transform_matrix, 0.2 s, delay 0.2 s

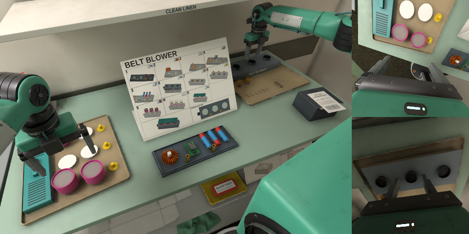R 729 -527 83, -1 0 -100, -12 -99 0, 60. L 491 388 188, 0 0 -100, 0 -100 0, 110. Base. Camera 96 294 610, 62 -35 -70, -52 -85 -4
right matrix: 0.993 -0.117 -0.007 0.729 -0.117 -0.993 0.004 -0.527 -0.008 -0.004 -1.000 0.083; gripper: 0.060
left matrix: 1.000 0.000 -0.002 0.491 0.000 -1.000 0.000 0.388 -0.002 0.000 -1.000 0.188; gripper: 0.110
base: 0.000 0.000 0.000

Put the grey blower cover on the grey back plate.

right matrix: 0.994 -0.108 -0.008 0.723 -0.108 -0.994 0.004 -0.529 -0.009 -0.003 -1.000 0.068
left matrix: 1.000 0.000 -0.001 0.491 0.000 -1.000 0.000 0.388 -0.001 0.000 -1.000 0.188
